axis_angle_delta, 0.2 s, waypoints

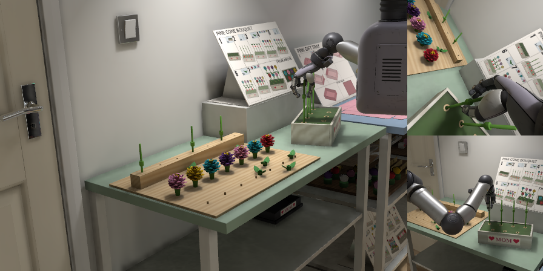R 356 -454 932, 0 -3 -100, 100 2 0, 22, tips 13 22 105, 20 56 105, 6 57 106, -8 34 55. Base. Camera -15 1337 1311, 37 -89 -27, -93 -38 -5

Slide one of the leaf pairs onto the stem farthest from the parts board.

position: 0.0 0.0 0.4; gripper: 2.2; thumb: 0.0 0.0 0.0; index: 0.1 0.1 0.1; middle: -0.1 0.0 0.0; ring: 0.0 0.0 0.0
base: 0.0 0.0 0.0
